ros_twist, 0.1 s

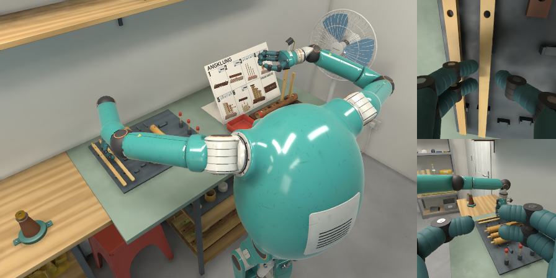R 384 -112 393, 8 100 1, 100 -8 1, 23, tips 0 -21 130, 12 20 130, -12 20 130. L 519 504 51, -11 10 -99, 24 -96 -12, 18, tips 0 18 146, 12 -17 147, -12 -17 147. Base. Camera -519 515 961, 69 -30 -66, -42 -91 -2

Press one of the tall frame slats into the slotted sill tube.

right_twist: {linear: {x: 0.000, y: 0.000, z: 0.000}, angular: {x: 0.00, y: 0.00, z: 0.00}}
right_gripper: {position: 0.024}
right_thumb: {thumb_x: 0.000, thumb_y: 0.000, thumb_z: 0.000}
right_index: {index_x: 0.000, index_y: 0.000, index_z: 0.000}
right_middle: {middle_x: 0.000, middle_y: 0.000, middle_z: 0.000}
left_twist: {linear: {x: -0.001, y: 0.006, z: -0.060}, angular: {x: 0.00, y: 0.00, z: 0.00}}
left_gripper: {position: 0.019}
left_thumb: {thumb_x: 0.000, thumb_y: 0.000, thumb_z: 0.000}
left_index: {index_x: 0.000, index_y: 0.000, index_z: 0.000}
left_middle: {middle_x: 0.000, middle_y: 0.000, middle_z: 0.000}
cmd_vel: {linear: {x: 0.000, y: 0.000}, angular: {z: 0.00}}
